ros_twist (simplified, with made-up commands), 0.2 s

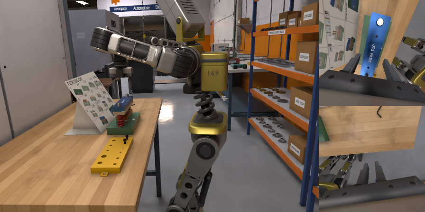R 337 -385 1083, 0 0 -100, 34 -94 0, 18. L 391 16 1048, 0 0 -100, -98 -21 -1, 66. Base. Camera -141 1141 1283, 28 -93 -25, -96 -28 -4

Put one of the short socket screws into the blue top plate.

right_twist: {linear: {x: 0.000, y: 0.000, z: 0.000}, angular: {x: 0.00, y: 0.00, z: 0.00}}
right_gripper: {position: 0.018}
left_twist: {linear: {x: 0.001, y: 0.000, z: 0.002}, angular: {x: 0.00, y: 0.00, z: 0.00}}
left_gripper: {position: 0.066}
cmd_vel: {linear: {x: 0.000, y: 0.000}, angular: {z: 0.10}}
